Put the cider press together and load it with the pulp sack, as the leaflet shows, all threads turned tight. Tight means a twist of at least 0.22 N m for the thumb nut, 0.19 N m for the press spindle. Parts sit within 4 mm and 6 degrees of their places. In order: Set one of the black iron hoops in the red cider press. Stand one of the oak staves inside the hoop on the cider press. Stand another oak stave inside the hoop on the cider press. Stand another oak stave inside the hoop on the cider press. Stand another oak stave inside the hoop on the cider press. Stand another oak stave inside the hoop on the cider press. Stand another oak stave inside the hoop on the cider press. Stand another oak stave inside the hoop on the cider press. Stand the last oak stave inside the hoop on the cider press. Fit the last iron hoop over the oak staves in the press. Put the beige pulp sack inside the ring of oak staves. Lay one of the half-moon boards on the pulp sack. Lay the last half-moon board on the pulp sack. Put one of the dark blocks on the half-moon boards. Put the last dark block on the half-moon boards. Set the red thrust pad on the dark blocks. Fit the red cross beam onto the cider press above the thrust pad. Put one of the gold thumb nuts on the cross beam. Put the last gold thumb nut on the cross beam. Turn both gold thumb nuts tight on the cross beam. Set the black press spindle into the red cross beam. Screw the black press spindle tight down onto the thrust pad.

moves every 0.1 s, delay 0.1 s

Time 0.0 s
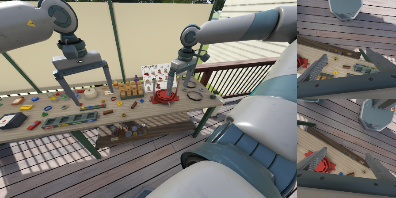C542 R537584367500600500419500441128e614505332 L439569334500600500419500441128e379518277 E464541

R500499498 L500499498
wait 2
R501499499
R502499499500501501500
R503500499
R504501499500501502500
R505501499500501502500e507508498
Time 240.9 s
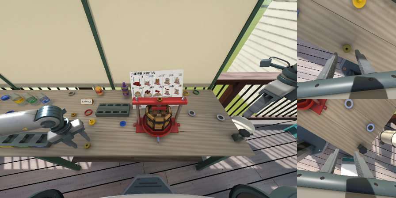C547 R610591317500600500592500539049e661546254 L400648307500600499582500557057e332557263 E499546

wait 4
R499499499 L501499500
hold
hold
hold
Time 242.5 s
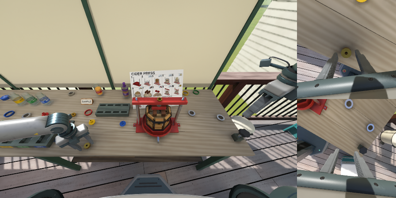C547 R610591317500600500592500539049e661546254 L400661307500600499582500557057e333561266 E499546

L500508499
hold
hold
hold
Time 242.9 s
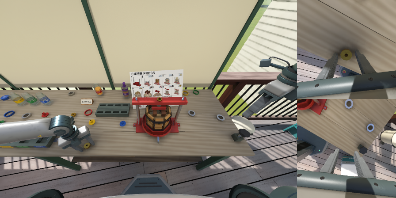C547 R610591317500600500592500539049e661546254 L400665307500600500582500557057e333563268 E499546

L500499499500500500460
L500499499500500500460
L500499499500500500460
L500499499500500500490
L500498499500500500490
L500489499500500500490
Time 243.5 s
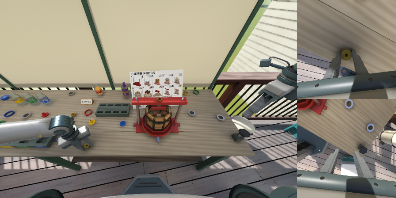C547 R610591317500600500592500539049e661546254 L400665307500600499582500557035e333563268 E499546

L500477500e497490495
L501455500e495482490
L504437500e494478488
L510424502500499500500e497477495
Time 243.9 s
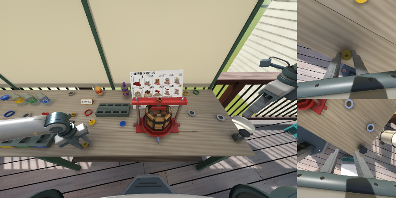C547 R610591317500600500592500539049e661546254 L400656307500600500582500557035e333560266 E499546

L519420504500498500500e501477509
L531423507e508475528
L543429511499497500500
L555438514499497500500
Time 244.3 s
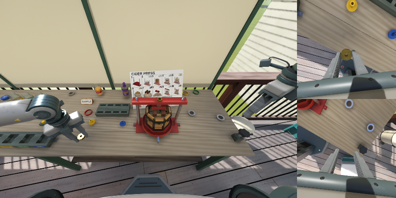C547 R610591318500600500592500539049e661546254 L407631309501600500581499558035e333553267 E499546

L564447516499496500500
L571457517500495500500
L576464518500495500500e557470586
L578468518500495500500e565469582
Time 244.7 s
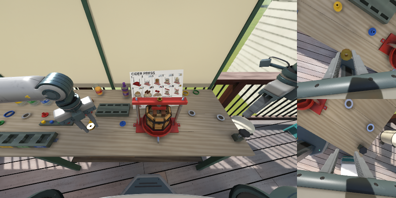C547 R610591317500600500592500539049e661546254 L427615314500600500578500562035e343544289 E499546

L579469519500495499500e569468573
L579470519500495499500e574470565
L578470519500494499500e575471556
L578471519500494499500e576472548
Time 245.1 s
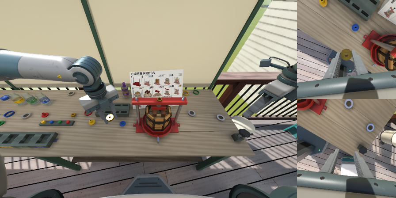C547 R610591317500600500592500539049e661546253 L452605321500600499575501567035e365533314 E499546

L578470519501495499500
L578470519501495499500
L577470519501495499500
L577470520500495499500
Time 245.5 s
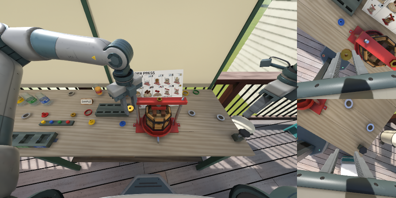C547 R610591317500600500592500539049e661546253 L477596327500600500570501571035e390524329 E499546

L577470520500495499500
L577470520501495499500
L577470519501495499500
L577470519501494499500
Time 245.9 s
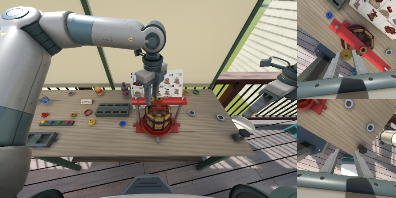C547 R609591317500600500592500539049e661546253 L502586334500600499566501575035e414518335 E499546

L577471520501494499500
L577476520501494499500
L575486520501495499500
L560508515
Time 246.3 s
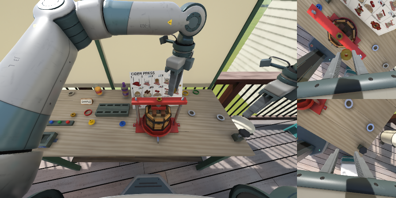C547 R609591317500600500592500539049e660546253 L528578340500600499561501579035e439513336 E499546

L540529510501497500500
L520537506
L506532503
L500519501
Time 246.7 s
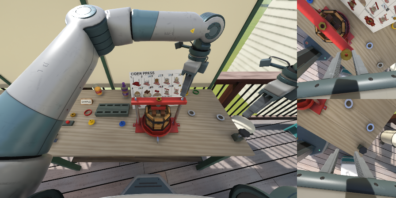C547 R609591317500600500592500539049e660546254 L541585344499600499559501581035e456517335 E499546

hold
hold
L500500498
hold
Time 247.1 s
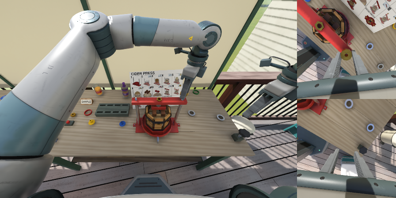C547 R609591317500600500592500539049e660546253 L541589344500600500558500581035e457519336 E499546

hold
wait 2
L497498498
hold
hold
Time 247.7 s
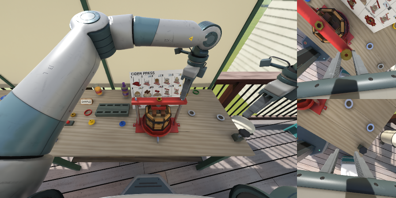C547 R609591317500600500592500539049e660546253 L542589344500600500558500581035e457520335 E499546

hold
hold
L499500499
L501502498
L502504498
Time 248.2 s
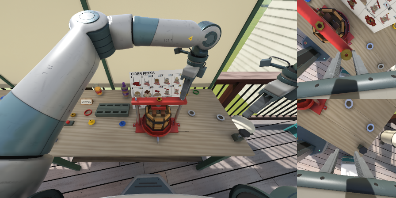C547 R609591317500600500592500539049e660546253 L541589344500600500558500581035e456519336 E499546

L502505497
L501505498
L500505498
L499503498
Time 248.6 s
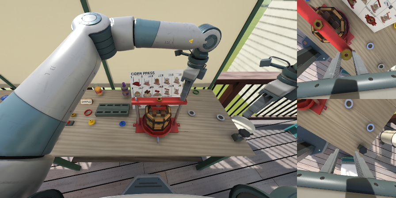C547 R609591317500600500592500539049e660546253 L542591344500600500558500581035e457520336 E499546

L499502498
hold
L499500499
L499500500
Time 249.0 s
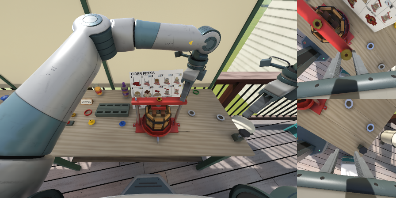C547 R609591317500600500592500539049e660546253 L542592343500600500559500581035e457521336 E499546

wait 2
L498499499
hold
L497499498
L498499498
L499499498
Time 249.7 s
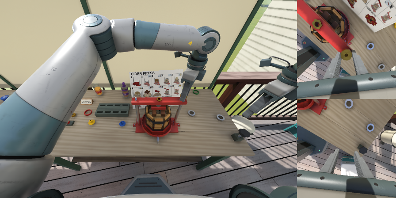C547 R609591317500600500592500539049e660546253 L542593344500600500559500581035e457521336 E499546

hold
L500500499
L499502499
L499504499
L499505499
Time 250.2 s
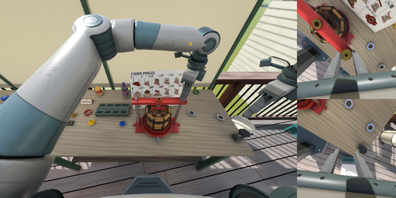C547 R609591317500600500592500539049e660546253 L542593344500600500558500581035e457521336 E499546

hold
L499502499
hold
hold
L498500499500500499515
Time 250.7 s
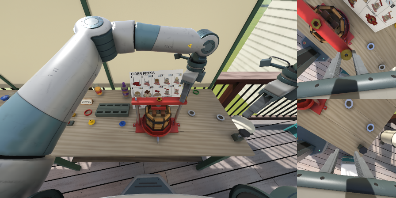C547 R609591317500600500592500539049e660546254 L542594344500600500558500581035e457522336 E499546

hold
hold
hold
hold
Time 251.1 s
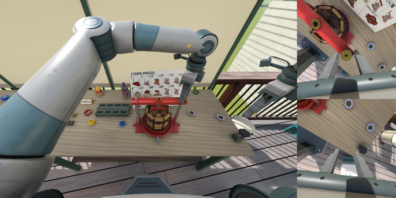C547 R609591317500600500592500539049e660546253 L542595344501600499559500581050e457522336 E499546

hold
L499494499
L499485499
L493470500501501500500
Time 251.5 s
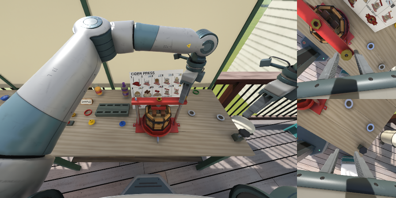C547 R609591317500600500592500539049e660546253 L542594344501600499559500581050e457522336 E499546

L481455501501503500500
L462454503500505500500
L441468504500508500500
L426486506500510500500
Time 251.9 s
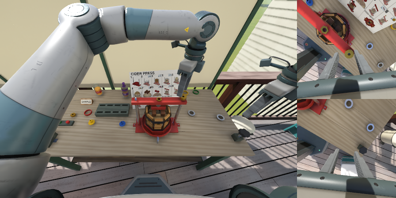C547 R609591317500600500592500539049e660546254 L535582345501600500561499579050e452516335 E499546

L418500507500511500500
L417506508499511501500
L417509508499511501500
L417509507500511501500
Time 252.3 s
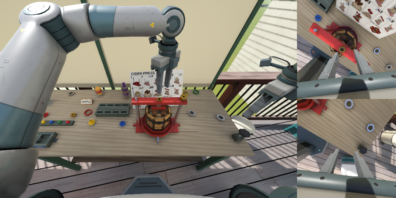C547 R609591317500600500592500539049e661546253 L510581347501600500570499571050e428515336 E499546

L416510507500511501500
L415510507500511501500
L415510507500511501500
L416510508500511500503
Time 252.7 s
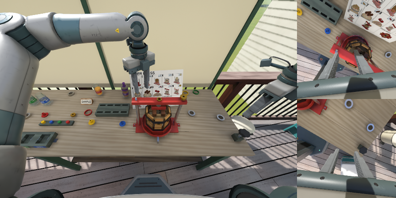C547 R609591317500600500592500539049e661546253 L484584350501600500579499562050e403520333 E499546

L417509508500511500500
L417510507500511501500
L416509507500511501500
L416509507500511501500e443516462
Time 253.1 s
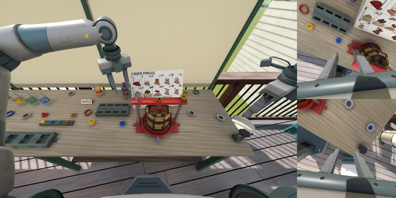C547 R610591317500600500592500539049e661546253 L458588353501600500586499552053e380527324 E499546

L416509507500511501500e447515460
L416510508500511501500e451516459
L416510508500511500500e455517458
L416510508500511500500
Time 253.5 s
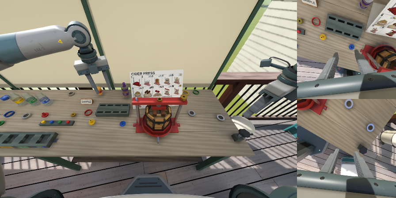C547 R610591317500600500592500539049e661546253 L434591356501600500591499542053e362532312 E499546

R499499499 L416509507500511501500
L417509507500511501500
L417510507500511501500
L417510508501511501500
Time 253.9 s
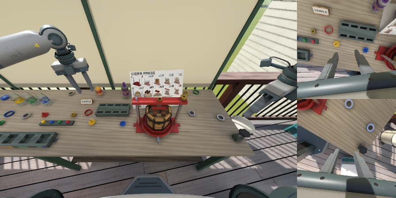C547 R610591317500600500592500539049e661546253 L404594360501600499596499529053e349538298 E499546

L416510508501511501500e480509469
L417511507501511501500e484508474
L418515507500511500500e487507477
L422523507500511501503
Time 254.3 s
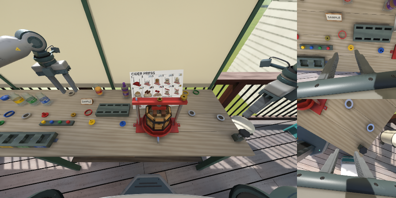C547 R610591317500600500592500539049e661546253 L378598363501600500599499517053e342542287 E499546

L427535507500510501500
L437548506501509501500
L450561505501507501500
L465571503501505501500
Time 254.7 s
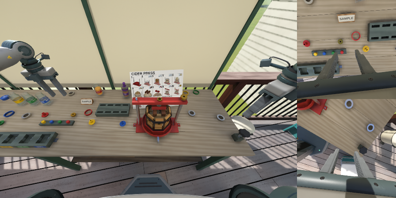C547 R610591317500600500592500539049e661546253 L355609365501600499600499506056e339546282 E499546

L479578501
L490578500
L497572500e504522506
L499559499e505517509
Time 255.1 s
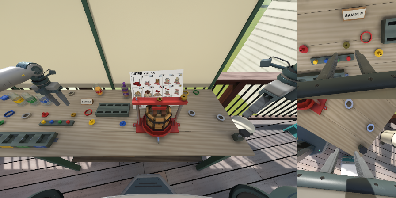C547 R610591317500600500592500539049e661546253 L348631366501600499600499503056e339554282 E499546

L500543499
L501527499
L501513499
hold
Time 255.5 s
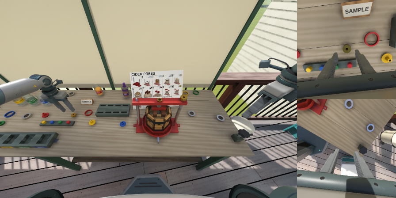C547 R610592317500600500592500539049e661546253 L347649366500600499600500503056e340560284 E499546

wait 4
L501499499
L502499499
hold
hold
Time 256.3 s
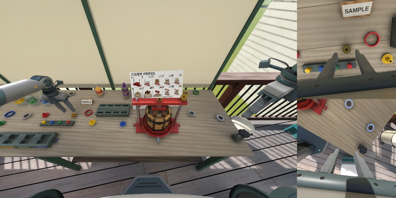C547 R610592317500600500592500539049e661546253 L348650366500600500600500503056e340560284 E499546

hold
L500509499
L500520499
L500532499
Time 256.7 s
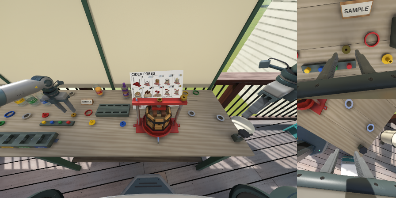C547 R610592317500600500592500539049e661546253 L348651366500600500600500503056e340560284 E499546

L500537499
L500535499
L501528499
L501517499
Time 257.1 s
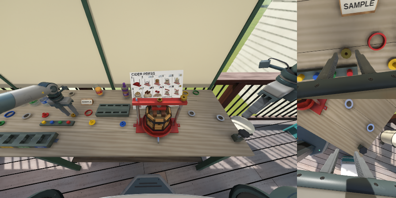C547 R610592317500600500592500539049e661546253 L348663366500600499600500503056e342565286 E499546

hold
hold
hold
L500499499
hold
